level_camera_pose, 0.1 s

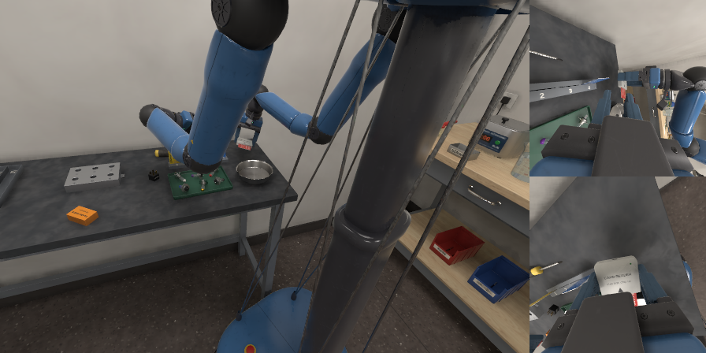R -49 521 1082, -23 97 5, 97 23 5, 69. L -208 438 979, 61 45 65, 65 -76 -8, 26. Base. Camera 608, 4 54 84, 100 -8 0
R488630520477597505597523505069 L448609495561545565565424492026 B500500500

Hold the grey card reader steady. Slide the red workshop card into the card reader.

R489632521483598507597516519059
